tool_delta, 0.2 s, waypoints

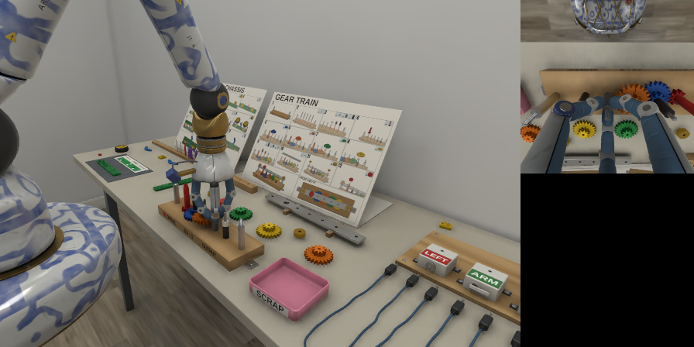R -97 353 645, 0 100 0, -19 0 98, 9, tips 0 -13 145, 11 6 145, -11 7 145. Base. Camera 415, 0 37 93, 100 -1 0

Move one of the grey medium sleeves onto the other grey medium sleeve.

R500500500500500500491t500503499i493497496m506498497 B500500500
